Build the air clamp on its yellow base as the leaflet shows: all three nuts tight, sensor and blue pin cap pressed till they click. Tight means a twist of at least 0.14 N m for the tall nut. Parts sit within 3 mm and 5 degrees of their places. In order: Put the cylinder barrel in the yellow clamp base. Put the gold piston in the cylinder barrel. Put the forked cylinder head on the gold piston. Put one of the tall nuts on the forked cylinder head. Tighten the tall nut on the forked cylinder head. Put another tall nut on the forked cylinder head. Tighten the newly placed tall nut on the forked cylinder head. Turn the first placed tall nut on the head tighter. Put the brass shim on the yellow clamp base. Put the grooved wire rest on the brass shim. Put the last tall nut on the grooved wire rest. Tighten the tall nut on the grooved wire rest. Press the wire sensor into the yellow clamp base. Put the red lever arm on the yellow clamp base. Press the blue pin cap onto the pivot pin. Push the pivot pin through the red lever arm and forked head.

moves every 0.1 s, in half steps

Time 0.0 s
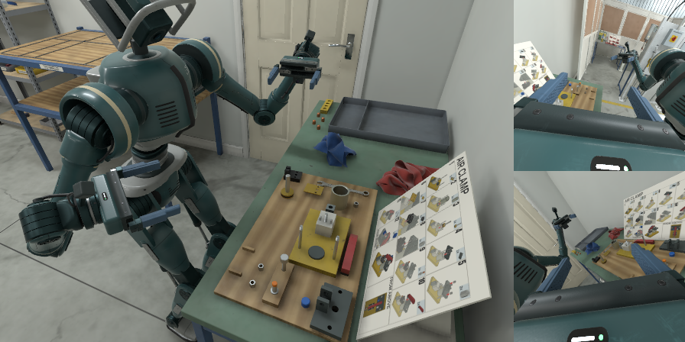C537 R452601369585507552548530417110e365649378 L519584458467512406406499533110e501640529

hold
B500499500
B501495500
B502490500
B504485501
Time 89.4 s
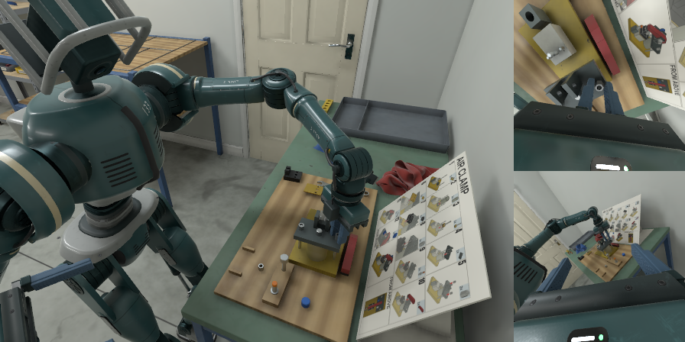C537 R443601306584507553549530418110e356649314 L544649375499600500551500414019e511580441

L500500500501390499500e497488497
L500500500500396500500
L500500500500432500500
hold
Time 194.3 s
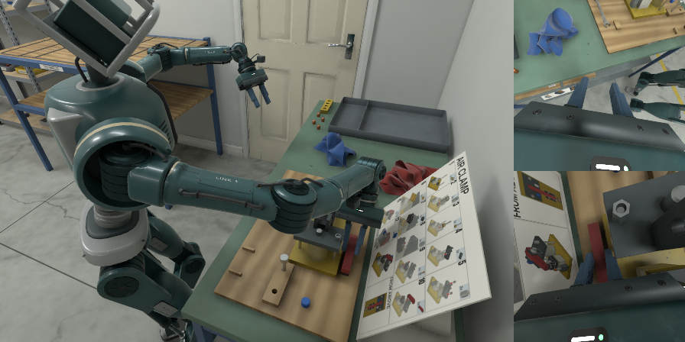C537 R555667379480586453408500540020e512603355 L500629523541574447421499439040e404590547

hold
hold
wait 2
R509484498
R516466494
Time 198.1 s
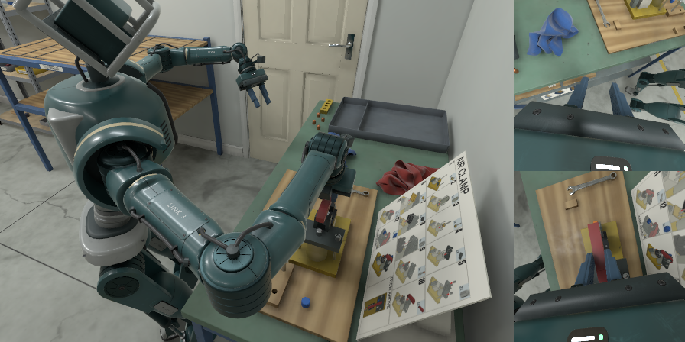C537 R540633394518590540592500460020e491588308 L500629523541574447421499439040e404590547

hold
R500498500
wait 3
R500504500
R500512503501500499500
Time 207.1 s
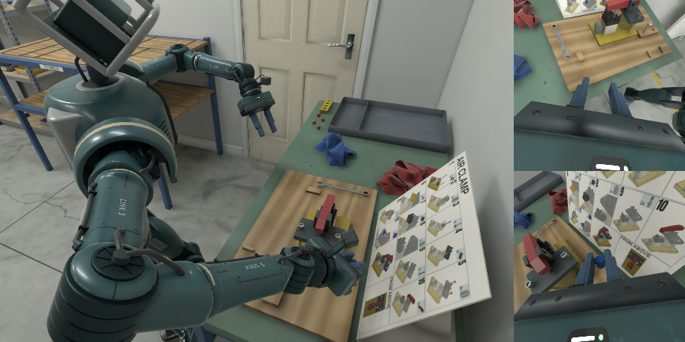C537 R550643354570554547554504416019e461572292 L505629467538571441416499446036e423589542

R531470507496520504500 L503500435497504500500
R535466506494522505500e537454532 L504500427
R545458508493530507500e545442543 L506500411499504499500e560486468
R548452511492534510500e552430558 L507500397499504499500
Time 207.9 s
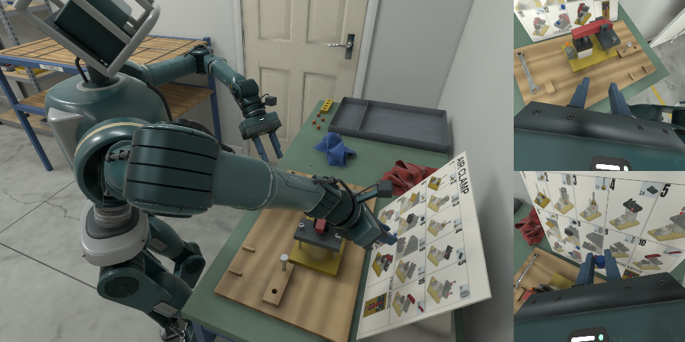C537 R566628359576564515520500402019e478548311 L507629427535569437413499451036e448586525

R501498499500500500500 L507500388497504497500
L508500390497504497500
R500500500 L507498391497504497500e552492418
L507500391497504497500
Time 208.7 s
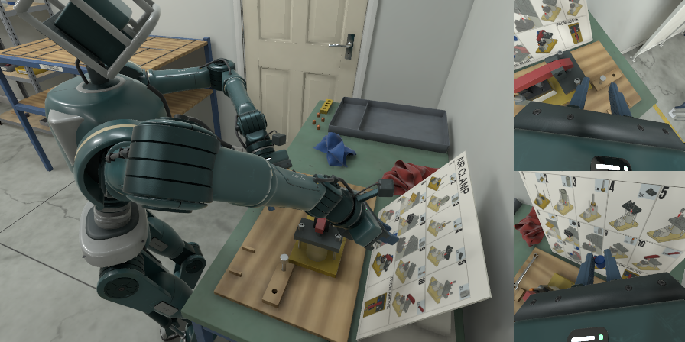C537 R566627358576564515519500402019e477548311 L511633382531566432409499458036e469589489

L506580435497504497500
L504582451496504498500
L503570465e499542463
L504548478499502499500
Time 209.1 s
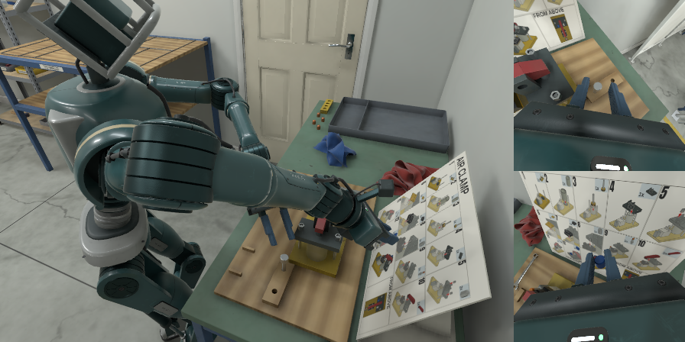C537 R566627358576564515520500402019e478548311 L512649370530565430408499460036e470599478

L502524490
L500510497
hold
hold
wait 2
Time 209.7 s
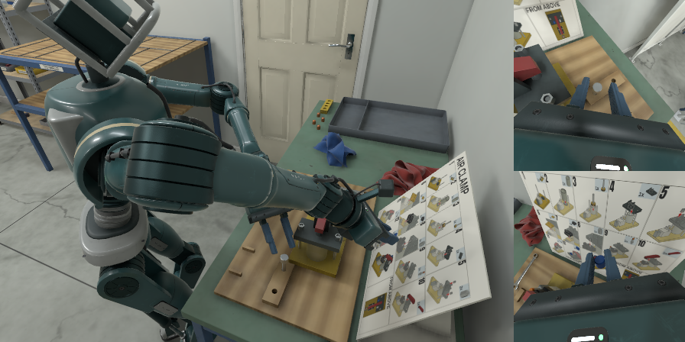C537 R566627358576564515520500402019e478548311 L512652369530564429408499461036e470601476

hold
L503514494
L506530489
L505534488
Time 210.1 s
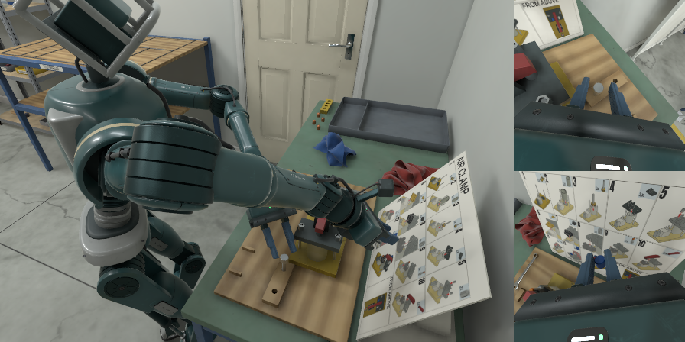C537 R566627358576564515520500402019e478548311 L513656367530564429408499461036e470603474

L503526492
L503512494
L500504497
hold
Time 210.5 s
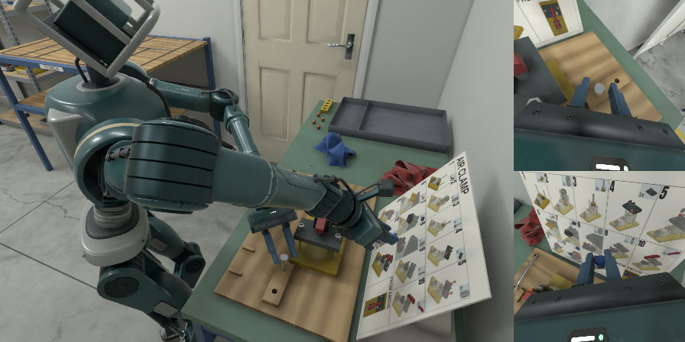C537 R566627358576564515520500402019e478548311 L513658366530564429408499461036e469605472

L500500500500500500464
hold
L500500500
hold
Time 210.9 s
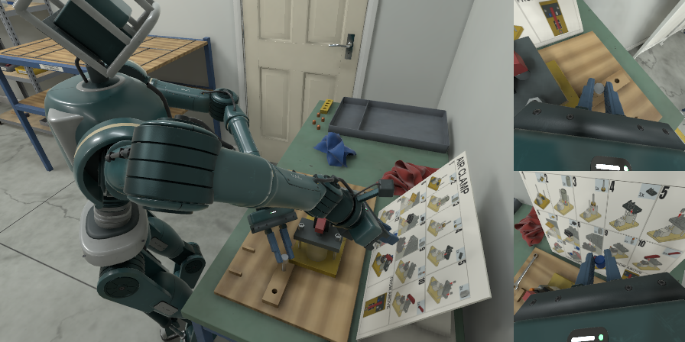C537 R566627358576564515520500402019e478548311 L513658366530564429408499461019e469605472

hold
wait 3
R497508506499508514500 L500484500
R491516511500514527500e527440578 L500466500500502497500
R489518518500516533500e530436599 L501452504506512486500
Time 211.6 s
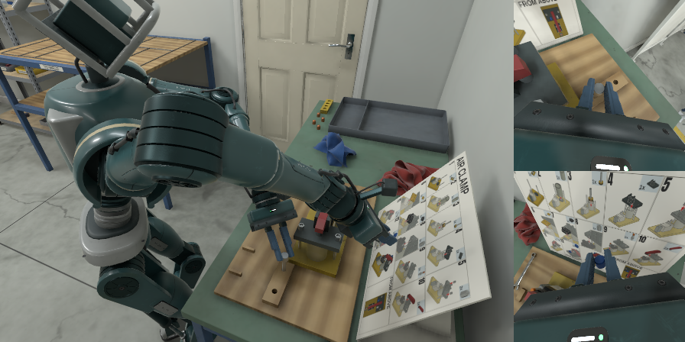C537 R565629359570571511515501401019e480542319 L513655366530564429408500461019e470603473

R488520516500514533500e527444605 L501448507513522472500
R489518515501514531500e524460592 L500446506517530463500
R492514515501514528500e519490545 L500444508521534457500
R489516518501514528500e519520497 L501444513524540454500
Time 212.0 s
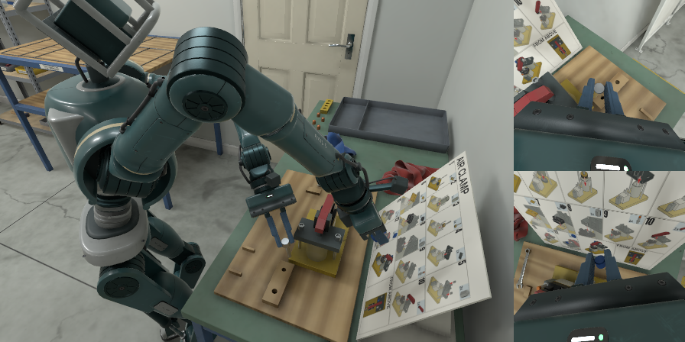C537 R563633363554584505504503400019e485534336 L513644368532565431405527481019e471592474

R486520518501514531500e523538471 L502444517527544449500
R485520519501516534500e528546472 L502448526527546446500
R486518521501516534500e531546480 L501458537528546445500
R486518521501516534500e532544493 L502472550530546446500
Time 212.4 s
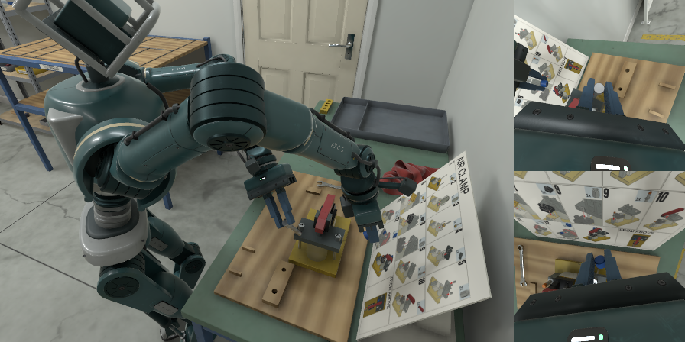C537 R560637367533594501492503400019e491543331 L513633373535566433423561519019e470579479

R486516518501516534500e533544500 L501484558530548446500
R486516518500516533500e534542507 L501494564531548448500
R486516521500516533500e533538516 L501502567532548446500
R486516521501516534500e533532527 L501512561532548446500
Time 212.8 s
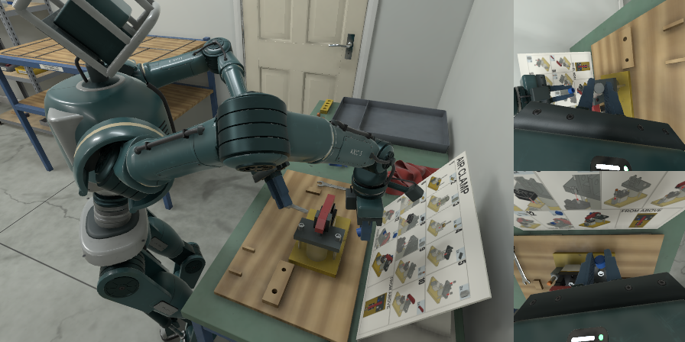C537 R557640371509600498480500402019e498552333 L513631386539566436463575555019e467571488

R486516521501516534500 L502528550532548446500
R486514521501516531500 L502544536534548448500
R486514521500516533500e530540530 L503558524535546449500
R488512522501514534500e530548530 L504556513531540456500
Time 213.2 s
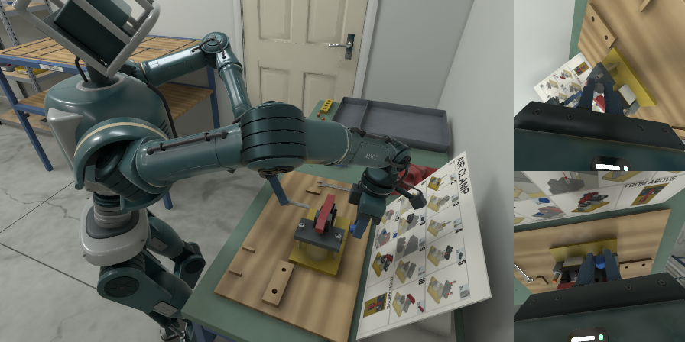C537 R554643375484599499469494405019e504558339 L514639395542566438514563577019e466569491

R486514521501514534500 L510542502521528470500
R483512520501514528500 L516522497512514484500
R481508520500510521500 L510508496505506493500
R481504515499506514500
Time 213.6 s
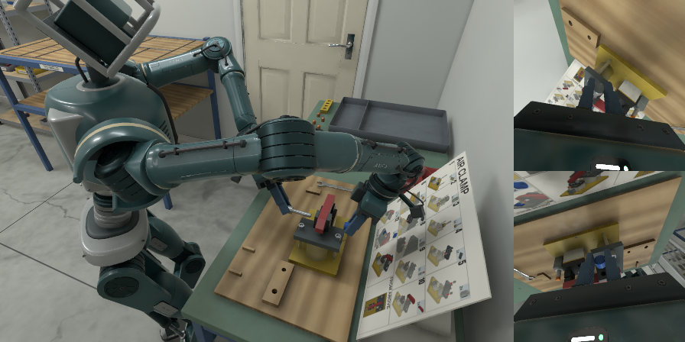C537 R551646379464593502462488408019e509566346 L516645394543566439534551579019e467571488

R488502508e502498511 L501500501
R494500503500502503500
hold
R500500500
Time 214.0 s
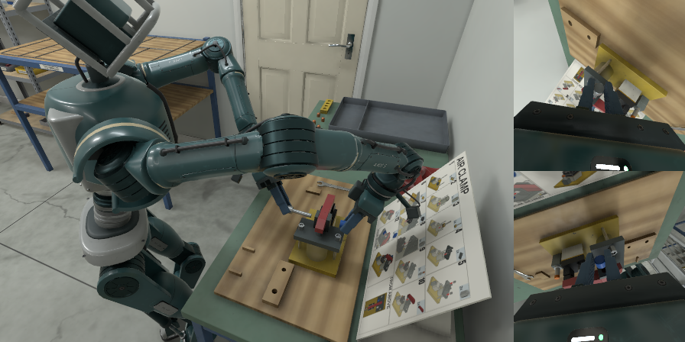C537 R549646380461592503461486409019e509566347 L516645395543566439533551579019e467571488

hold
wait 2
L506498495499500499500
L512496492
L513496491499502499500
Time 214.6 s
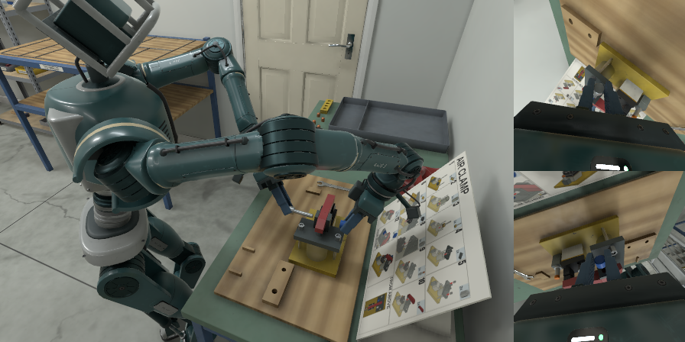C537 R549646380461592503461486409019e509566347 L517645394544566439534551579019e468571487

L513498494
L512500495
L512500495
L513500494
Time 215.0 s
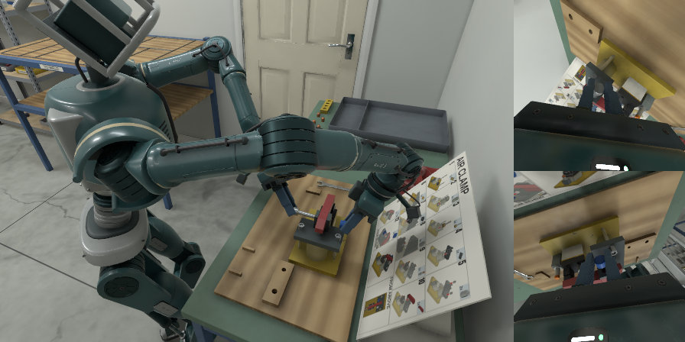C537 R549646380461592503461486409019e509566347 L520645392544565438535551579019e468570484

L512500495
L507498496
hold
L500500500
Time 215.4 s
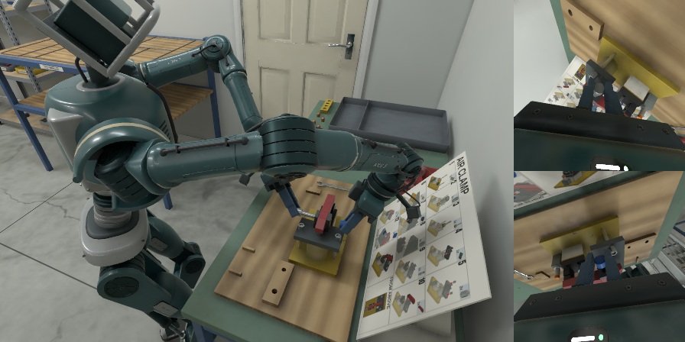C537 R549646380461592503461486409019e509566347 L522645392544565438535551579019e468569481

hold
hold
Le503512506
Le503530521
Le504546529
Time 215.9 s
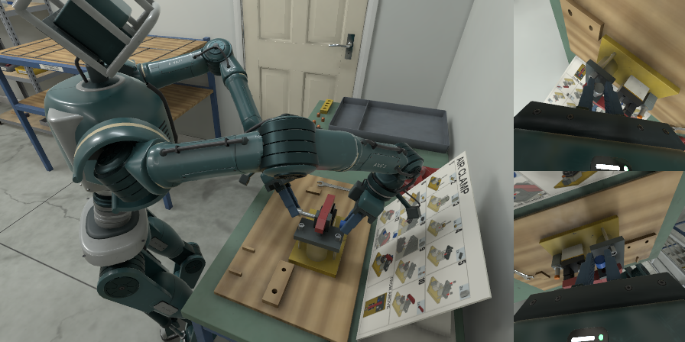C537 R549646380461592503461486409019e509566347 L521645392544566438534551579019e468572484

L499500499e503556533
L499498499e501564531
Le500574527
L503498497e498564518
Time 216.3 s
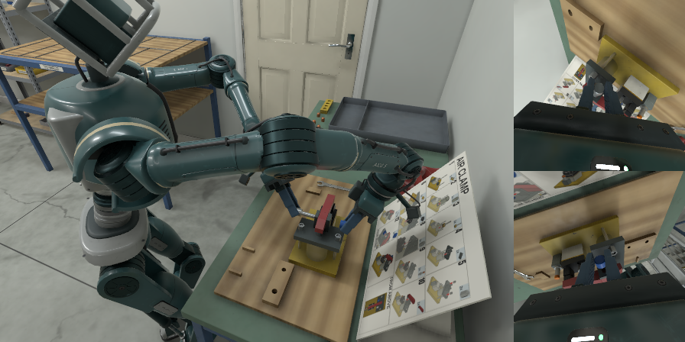C537 R549646380461592503461486409019e509566347 L521645392544566439534551579019e469585490

L512498492e501532499
L519498491e503508489
L522498488
L522498488
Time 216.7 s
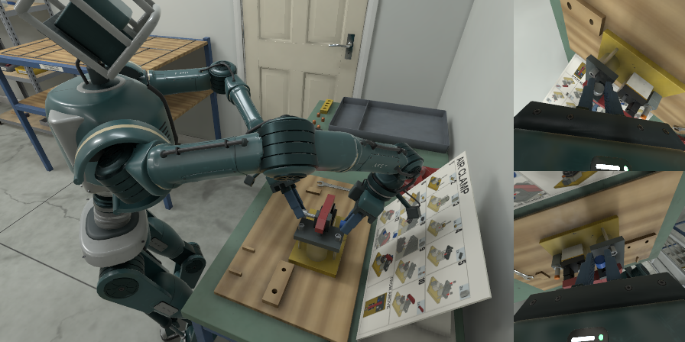C537 R549646380461592503461486409019e509566347 L525645390543566439534551579019e469589489

L520498490
L519498488
L518498490
L513498491
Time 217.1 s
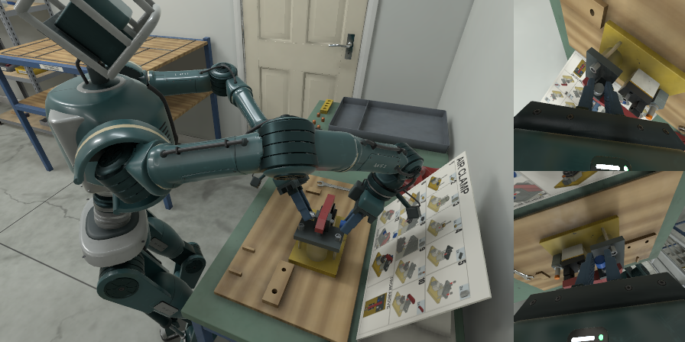C537 R549646380461592503461486409019e509566347 L529645389544566439534551579019e470589485

L506498495
hold
hold
R491498502
R484498503501502499500
